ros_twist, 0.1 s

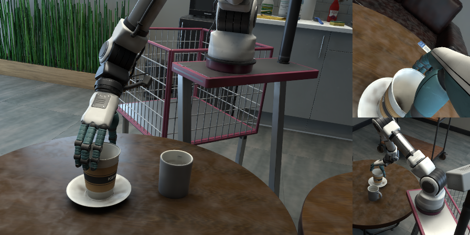R 498 -631 739, 5 -4 -100, 74 -67 6, 96, tips 16 -16 121, 21 110 122, 4 110 123, -12 111 119. Camera 1170 -877 1117, -78 51 -36, 51 85 9

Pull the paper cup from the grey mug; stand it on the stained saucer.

twist: {linear: {x: 0.000, y: 0.002, z: 0.096}, angular: {x: 0.00, y: 0.00, z: 0.00}}
gripper: {position: 0.096}
thumb: {thumb_x: 0.000, thumb_y: 0.000, thumb_z: 0.000}
index: {index_x: 0.000, index_y: 0.000, index_z: 0.000}
middle: {middle_x: 0.000, middle_y: 0.000, middle_z: 0.000}
ring: {ring_x: 0.000, ring_y: 0.000, ring_z: 0.000}
